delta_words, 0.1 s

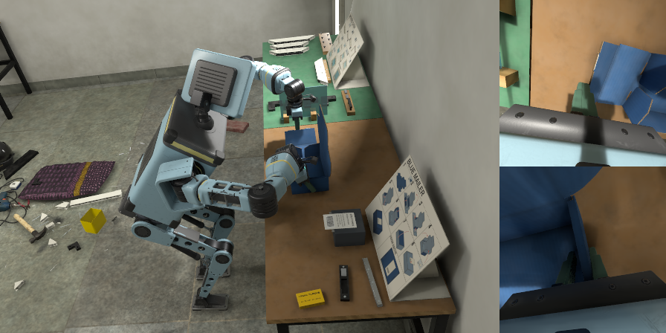R 102 1303 1443, 45 89 1, 2 0 -100, 25. L 72 1245 1811, 0 100 0, 4 0 -100, 0. Base. Camera 1326, -8 63 78, 99 12 0

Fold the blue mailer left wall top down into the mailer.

R right 1 down 2 away 1 tipaway 0 close 1 L right 1 down 1 near 18 tipaway 0 B500500500
